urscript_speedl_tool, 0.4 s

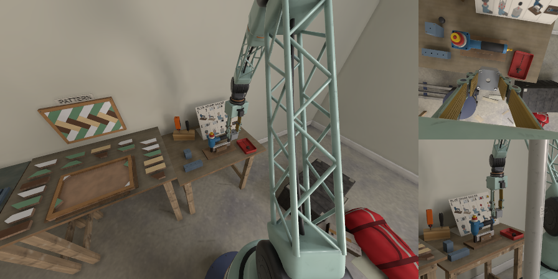R 165 620 775, 0 100 1, 89 -1 45, 55. Base. Head -18 41. Camera 867, 0 66 75, 100 0 0

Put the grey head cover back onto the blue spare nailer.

speedl(in_tool([0.127, -0.145, -0.079, 0.00, 0.00, 0.00]), a=5)
rq_move(188)
set_base([0.000, 0.000, 0.000])
set_head([0.00, 0.00])
